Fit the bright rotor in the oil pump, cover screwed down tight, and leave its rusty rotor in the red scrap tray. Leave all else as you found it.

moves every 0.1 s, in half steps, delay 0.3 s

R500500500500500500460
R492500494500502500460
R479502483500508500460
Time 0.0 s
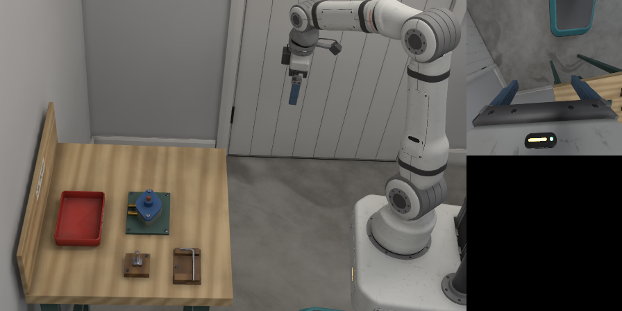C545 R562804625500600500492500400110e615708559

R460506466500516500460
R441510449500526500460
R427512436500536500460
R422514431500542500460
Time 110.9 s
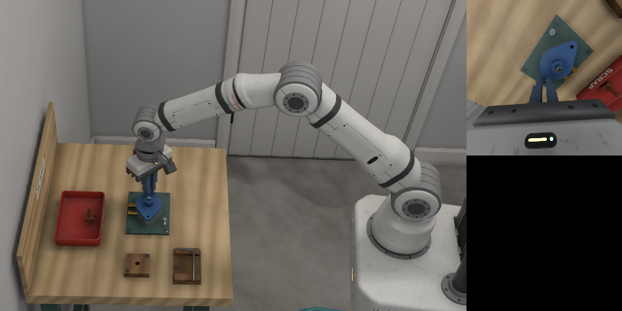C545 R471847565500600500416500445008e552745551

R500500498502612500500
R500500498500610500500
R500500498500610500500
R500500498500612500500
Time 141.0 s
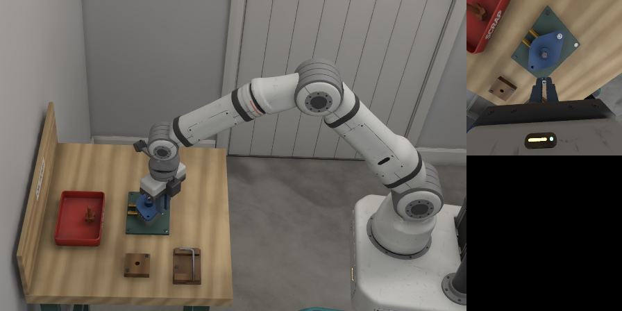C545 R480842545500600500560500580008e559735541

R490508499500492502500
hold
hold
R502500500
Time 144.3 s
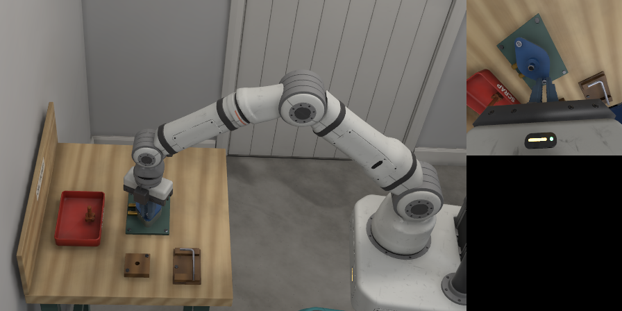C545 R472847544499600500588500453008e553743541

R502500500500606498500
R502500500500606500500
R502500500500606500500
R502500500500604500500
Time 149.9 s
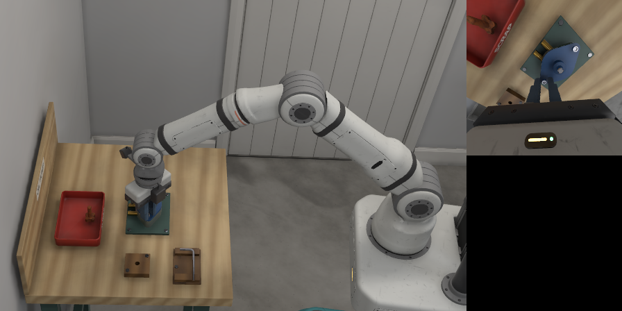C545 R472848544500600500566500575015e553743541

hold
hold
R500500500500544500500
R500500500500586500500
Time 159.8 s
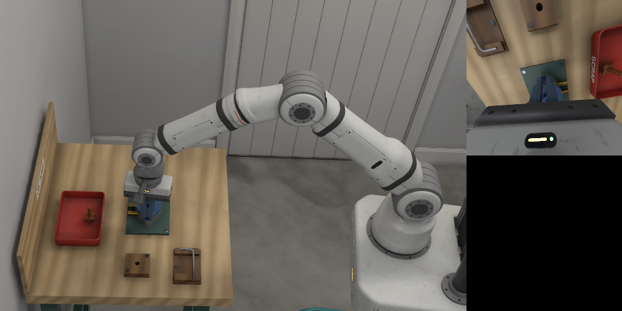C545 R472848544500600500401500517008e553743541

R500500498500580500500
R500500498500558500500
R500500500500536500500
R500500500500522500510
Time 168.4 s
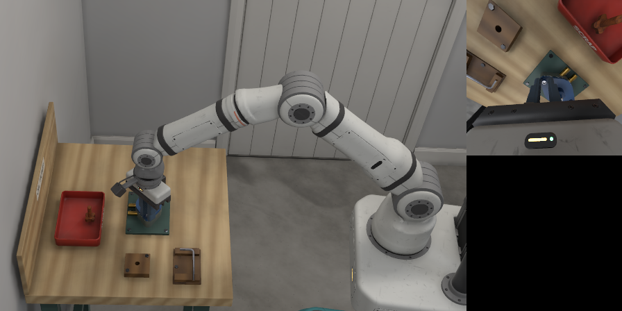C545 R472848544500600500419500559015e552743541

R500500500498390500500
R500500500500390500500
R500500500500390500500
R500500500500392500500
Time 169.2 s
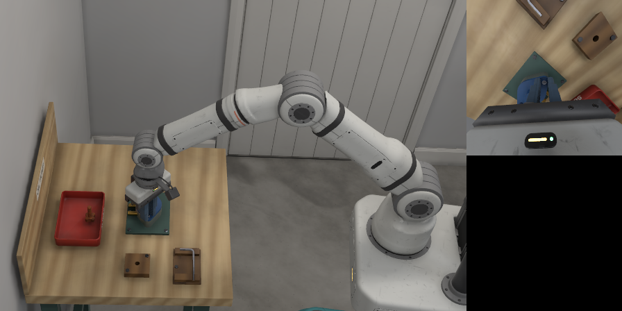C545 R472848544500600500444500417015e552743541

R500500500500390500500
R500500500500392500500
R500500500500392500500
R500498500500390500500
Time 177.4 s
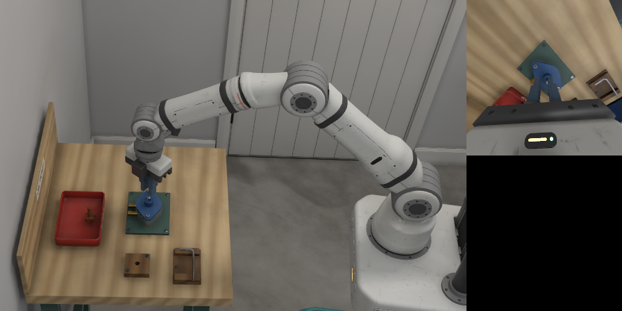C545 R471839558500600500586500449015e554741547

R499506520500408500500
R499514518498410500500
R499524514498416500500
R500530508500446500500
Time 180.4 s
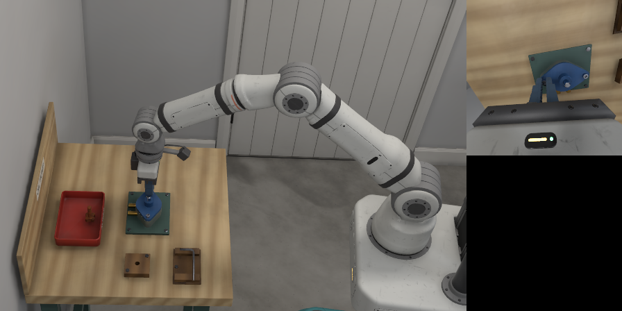C545 R471848565501600500490500401008e551746551

R496500502500538502500
R496500502500542502500
R496500502502566502500
R496500502502594500500
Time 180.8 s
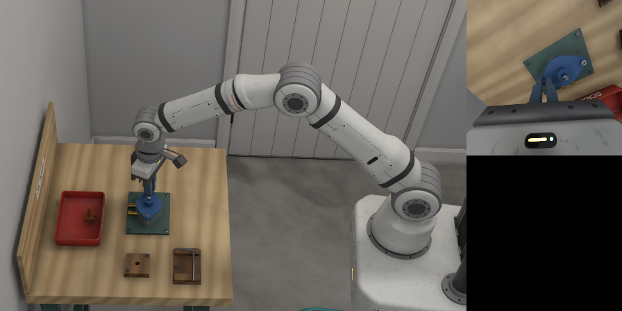C545 R471848565501600500460500408008e551746551

R496500502502608500500
R496500502500612502500
R496500502502612502500
R498500502502612502500
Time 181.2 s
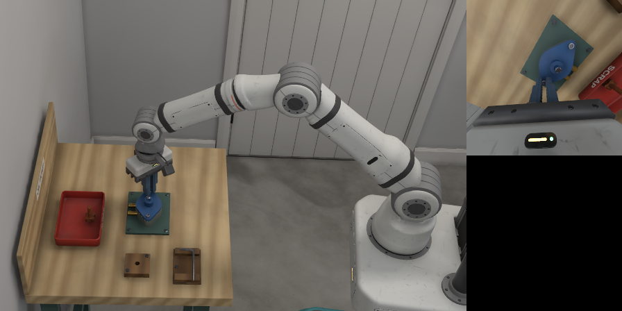C545 R471848565501600500419501442008e551746551

R498500502502610502500
R498500502500606502500
R498500502500578500500
R498500502500546500500
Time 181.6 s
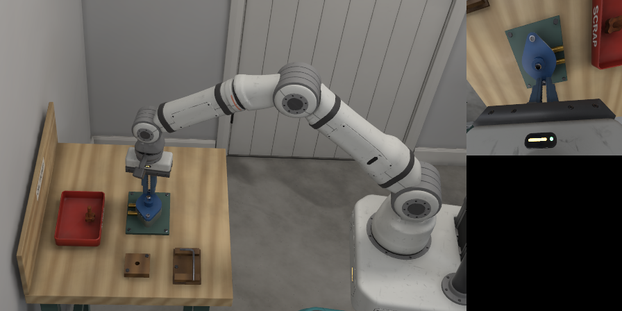C545 R471848565500600500404500529008e551746551

R498500502502532500500
R498500502502528502500
R500500502500528502500
R500500502500528500500
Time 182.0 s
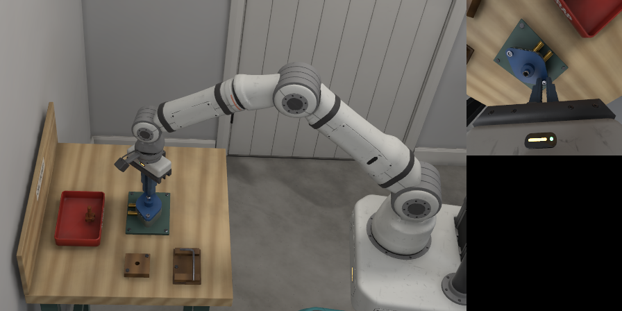C545 R471848565500600500423501564008e551746551

R500500502500528500500
R500500502500526500500
R500500500500490500500
hold
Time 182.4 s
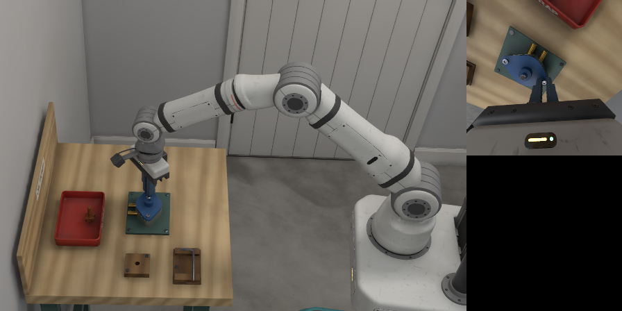C545 R471848565500600500438500578008e551746551

hold
hold
hold
R500500500500500500510
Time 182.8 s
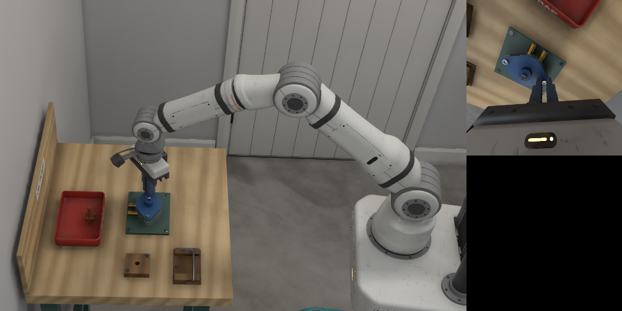C545 R471848565500600500437500577008e551746551

R500500500500500500507
hold
hold
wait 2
R500484500
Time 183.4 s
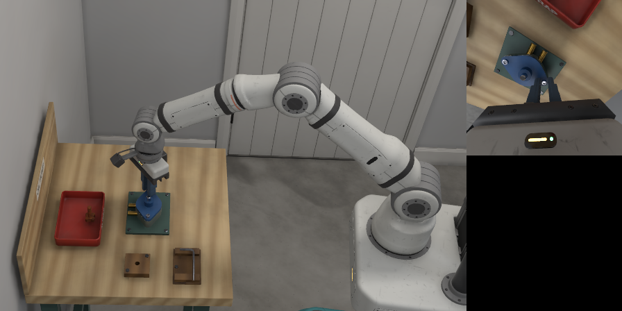C545 R471848565500600500437500577015e551746551

R502466498500496500500
R509454490502476504500
R515452479504452508500
R522458471508432508500
R526468467510418507497
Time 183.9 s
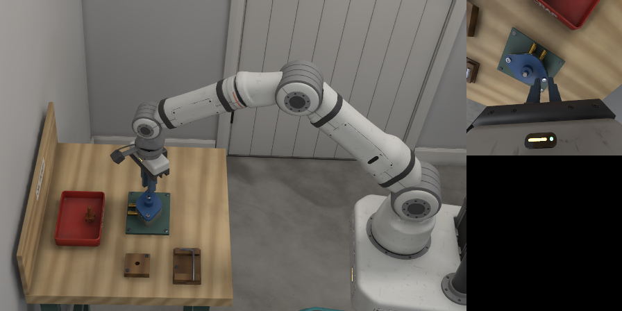C545 R471844564500600500434500576015e552744551

R526478465510412507500
R526484465510412505500
R524486467512412505500
R522488469514412505500
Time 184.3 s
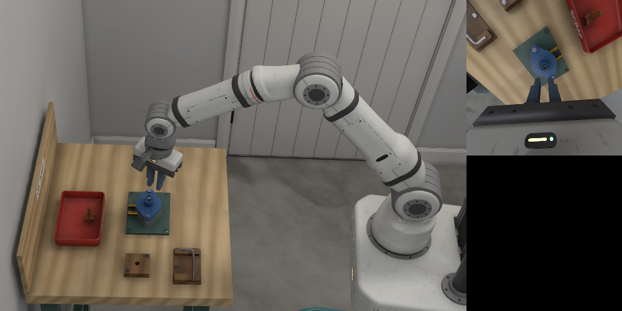C545 R476836558493600504406492532014e560735547

R522488471514412505500
R522488471516412505500
R520490473518412505500
R520490473518412505500
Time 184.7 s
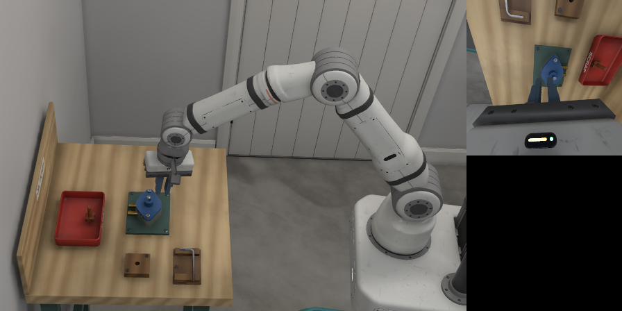C545 R481833551486599506406488468012e567728543

R520488473520412505500
R520488473522414505500
R518488471522414505500
R518488471524414505500
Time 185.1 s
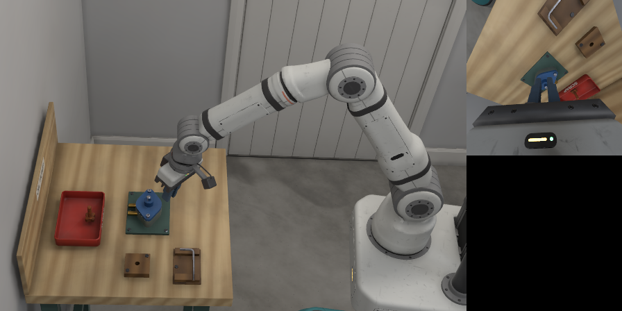C545 R485831545477597507446494416012e574723540

R520490471526414505500
R520488469528416506500
R520488469528416506500
R522488469528416508500
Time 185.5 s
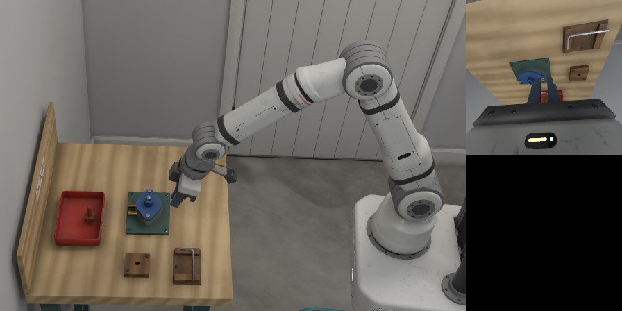C545 R489829539469595507506509401012e581719538

R524488467530416508500
R524486465532416508500
R526484461531418510500
R528484460531420510500
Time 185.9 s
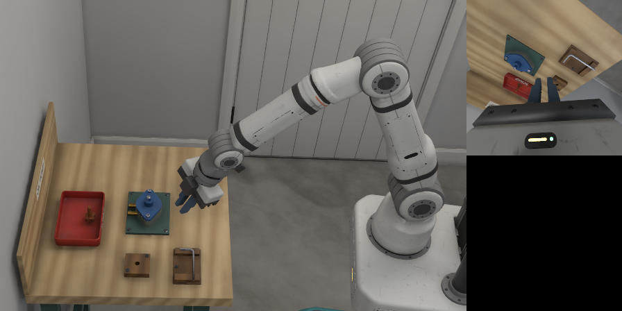C545 R493826532460592504561530427012e588715536

R533484456530428510500
R535482452524442509500
R530484458514466507500
R524490469
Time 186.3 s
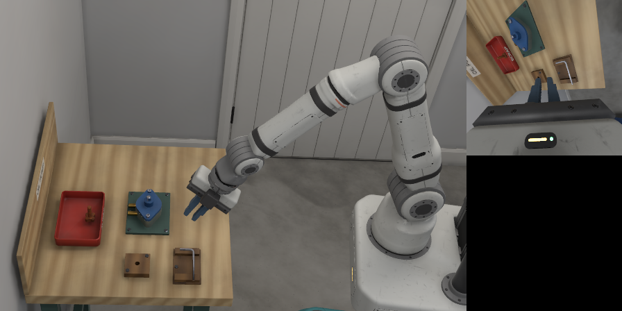C545 R499823524453588500587547482012e596712534

R513496485
hold
hold
hold
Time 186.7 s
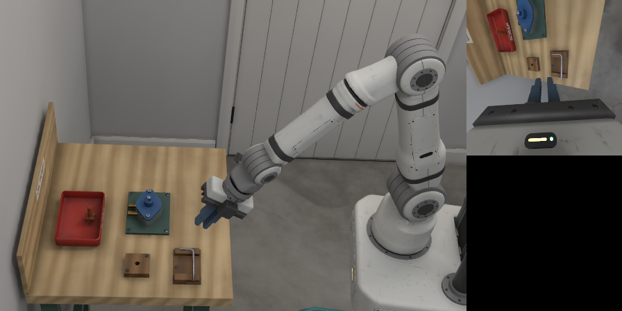C545 R505820516449586497586551505012e603709533

hold
R500500500
R500508500e498508500
R500520500e500522500
R500536500e500536500
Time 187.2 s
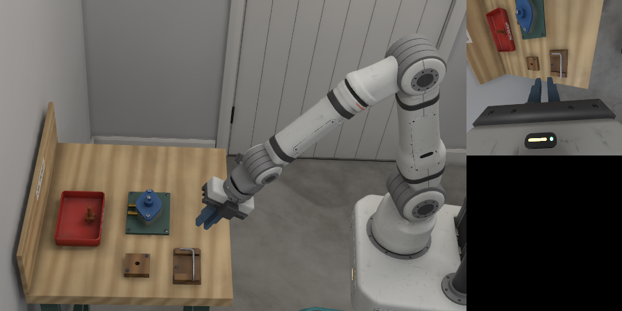C545 R505820516450586497586550504012e603709533

R500546500e496544500
R500552500e492546498
R500548500e496544498
R500546500e498544500
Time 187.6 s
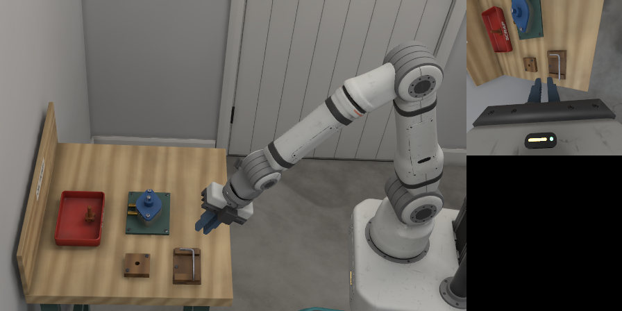C545 R505826516450586497586550504012e603713533

R500542500e500544500
R500542500e500542500
R500538500e502540500
R502540500e500540500
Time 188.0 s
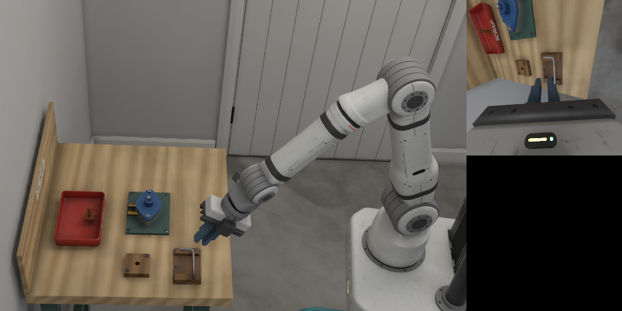C545 R505838516450586497586550504012e602725533

R500540500e500540500
R500538500e502540500
R500528500e508540502
R500514500e510526503
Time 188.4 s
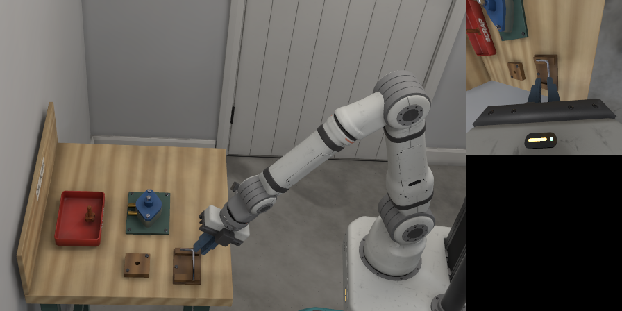C545 R505846516450586497586550504012e602734533

hold
hold
hold
hold
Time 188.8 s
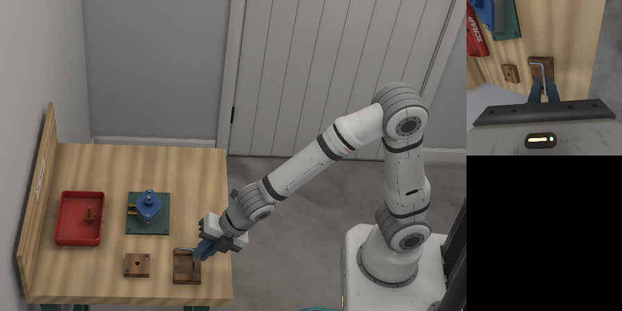C545 R505850516450586497586550504012e603739533

R499506490
R495512482500498498500
R491518479
R489520485
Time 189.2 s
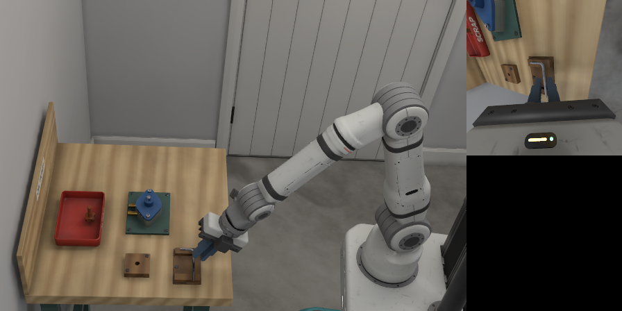C545 R505850516450586497586550504012e603739533

R490518491
R492514498
R496506500
hold
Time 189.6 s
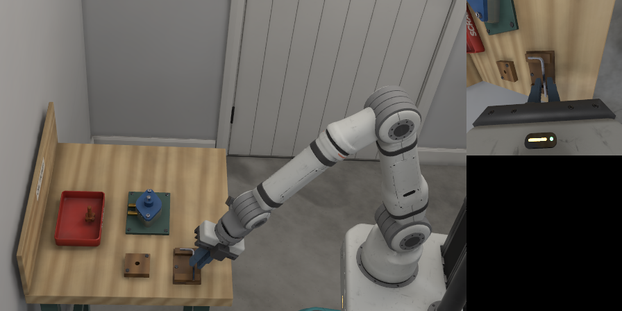C545 R503854512450587497587550505012e599741531

hold
R500500500500500500488
hold
hold
hold
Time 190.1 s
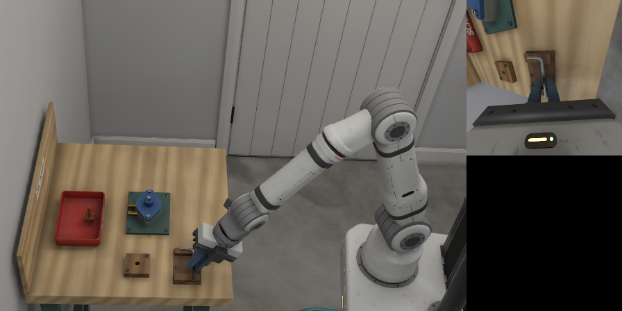C545 R502855512450587497587550505012e597742530

hold
hold
R500484500504496500500
R500464502510490499500
R502444504528474494500
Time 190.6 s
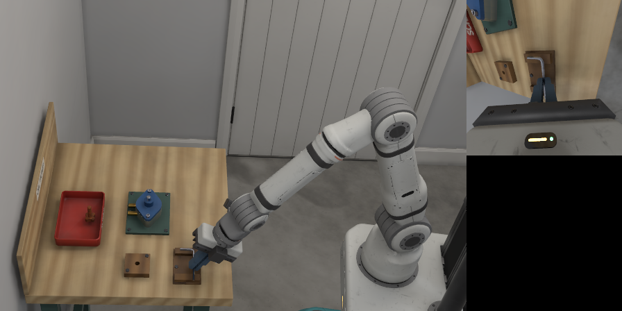C545 R502855512450587497587550505004e597742530

R502436506547458489500
R495440514557452483500
R487452523557456477500
R476472535558460469500
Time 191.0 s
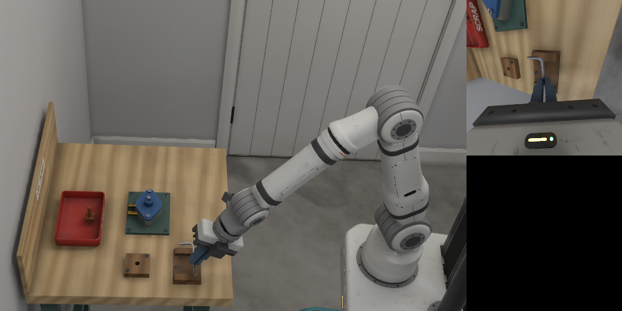C545 R502849512452588501587547518004e601740531

R472484540560462463500
R469492544558466457500
R469496544557468453500
R469498546555472449500
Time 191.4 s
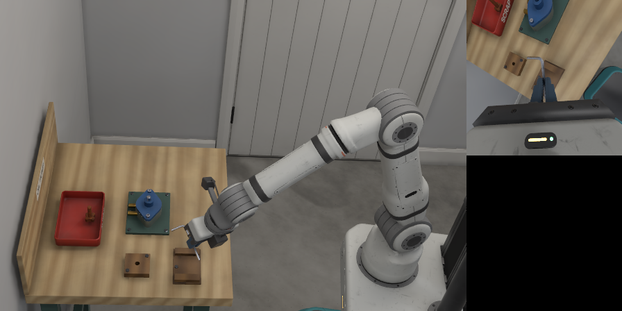C545 R500838517464590524579516560004e598741528

R471494546555476445500
R469492548551482441500
R465492550548488439500
R461496552541498442500
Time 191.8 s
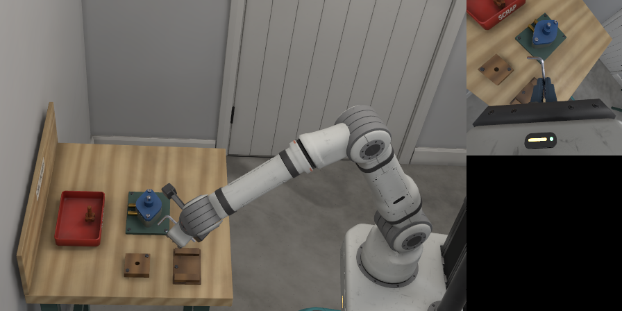C545 R493837527485583554558463573004e582750522

R463502548533504450500
R474508535520504467500
R485512521511502483500
R495506510504502494500
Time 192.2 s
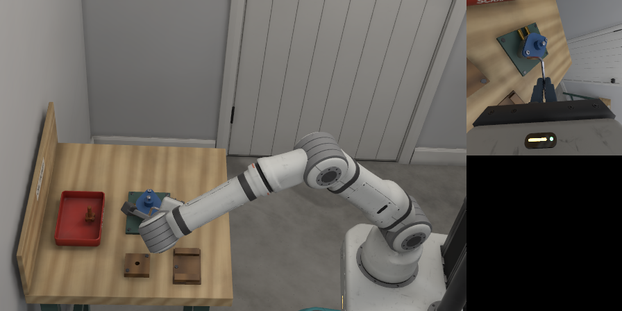C545 R486835537511561579525422557004e562767517

hold
hold
hold
hold
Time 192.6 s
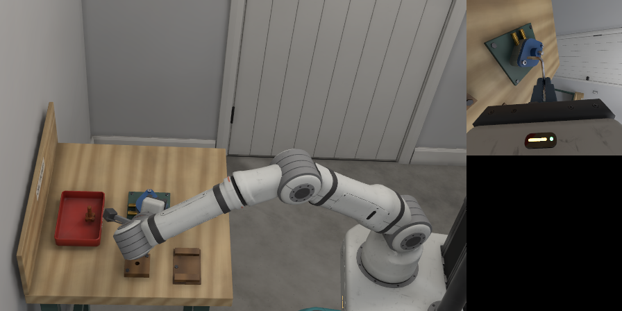C545 R482837542523549584513413548004e553777516

hold
R504500500500496500500
R506502500500494500500
R508500498500494500500
R508502500500492500500
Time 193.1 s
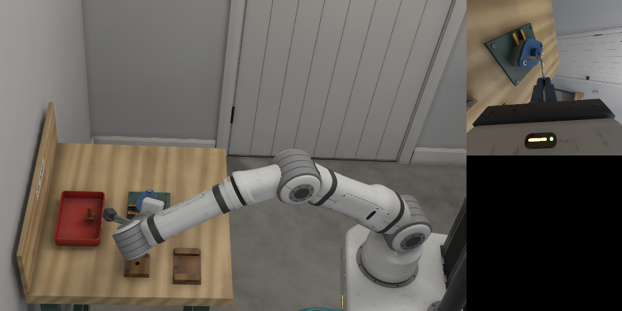C545 R482837542523550584513413548004e553777516

R508502500
R508502500500496500500
R506504500
R504506500500498500500
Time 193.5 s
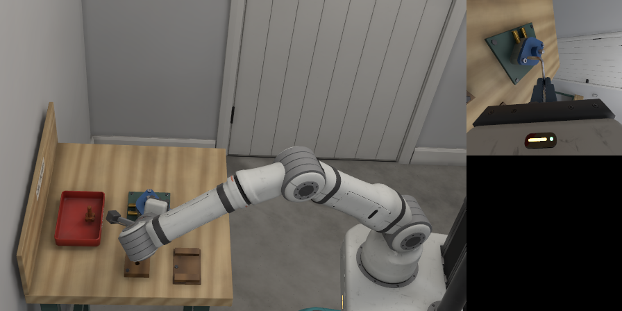C545 R483838542519550585510413548004e555774516

R502506500
R500506500
R500506500
R500506500500502500500
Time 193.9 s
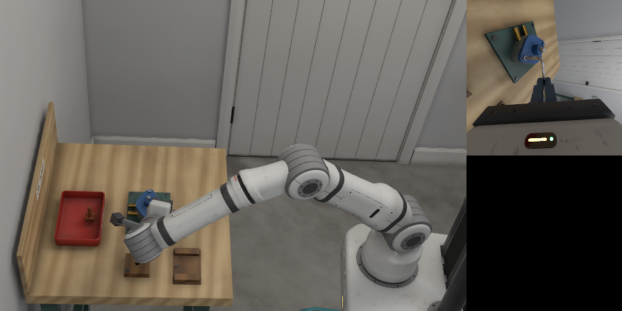C545 R485839542517550585509413549004e556773516

R500504496500508500500
R500502492500514500500
R500502492498518500500
R500502492498518500500
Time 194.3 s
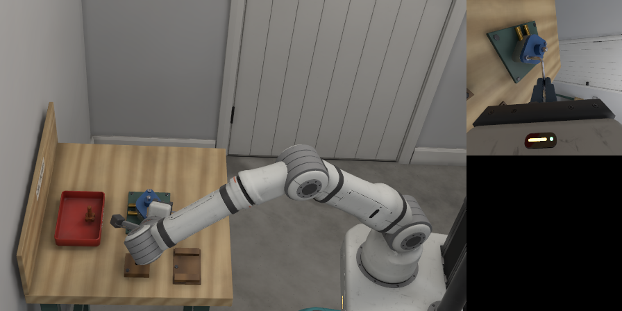C545 R485840542517549585509413549004e556773516

R500500496500508500500
R502500500500496498500
R502500502500494500500
hold
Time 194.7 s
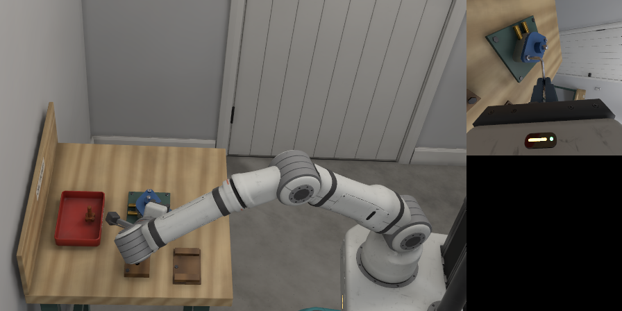C545 R485840541527550582516414548004e552778516

hold
hold
hold
R500500500492500502500
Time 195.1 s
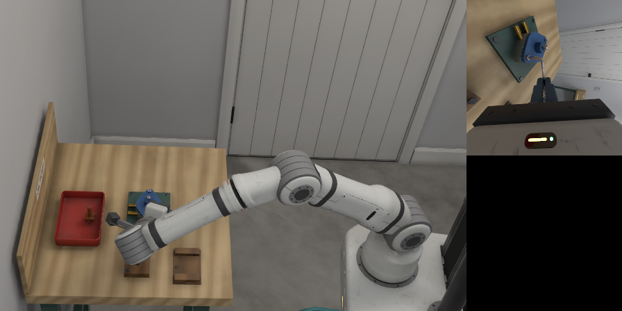C545 R485841541525550583515413548004e553778516

R500502500480500505500
R500502498469500508500
R498502498465500510500
R498502498465500510500
R498502498465498510500
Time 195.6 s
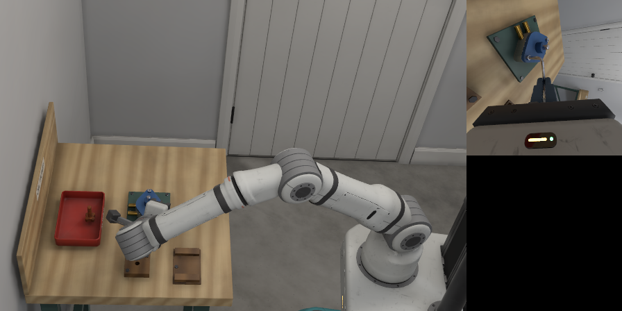C545 R485841541525556579516417553004e554776517

R498502498465498510500
R498502498463500510500
R498502498465500510500
R498502500465500510500
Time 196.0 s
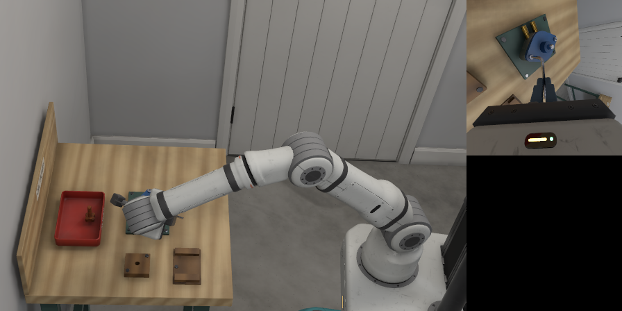C545 R485841541519575563522434572005e559768522

R498500500465500510500
R498500502465500510500
R498500502467500510500
R498500500467500510500
